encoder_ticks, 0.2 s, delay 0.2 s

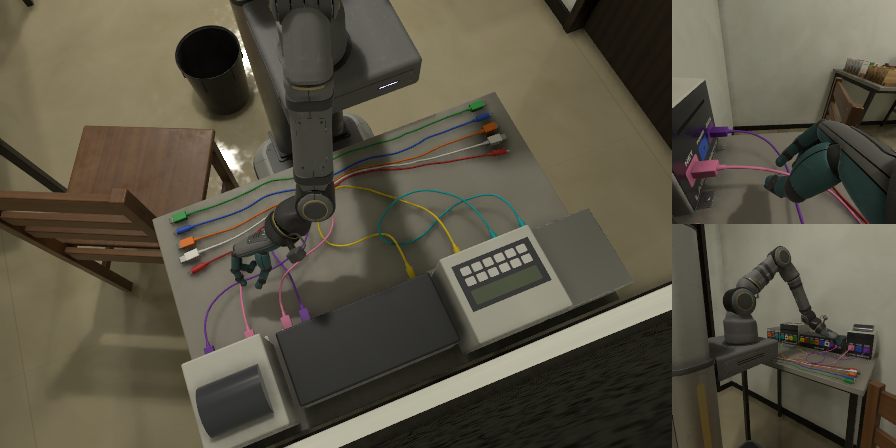R joints 14 39 -5 114 91 -42 16, 452 -277 81, 52 -33 -79, -54 -84 0, 6, tips 12 26 104, 13 53 105, 5 37 62. Torso joints 576. Base. Camera 732 -175 974, -34 9 -94, 37 93 -5
2213,2487,1986,3342,3086,1575,2227,6,12,26,104,13,53,105,5,37,62,576,0,0,2048

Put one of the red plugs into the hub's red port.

2261,2521,2012,3265,3313,1463,2142,7,12,25,104,13,53,105,5,37,62,576,0,0,2048
